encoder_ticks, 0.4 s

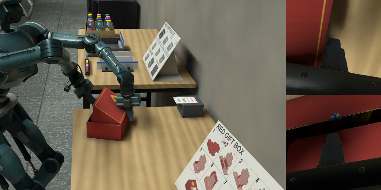R joints 111 5 -121 114 62 -68 118, 437 16 897, 58 2 -82, -2 100 0, 0. L joints 92 6 -116 55 100 -63 -42, 606 57 826, 16 0 -99, 99 0 16, 0. Torso joints 354. Base. Camera 900 -1560 1682, -13 90 -41, 99 17 4
3311,2104,677,3345,2754,1279,3386,0,3091,2121,724,2676,3184,1327,1575,0,354,0,0,2048

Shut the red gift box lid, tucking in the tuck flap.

3310,2106,685,3353,2773,1274,3379,0,3136,2154,657,2833,3011,1457,1785,0,353,0,0,2048
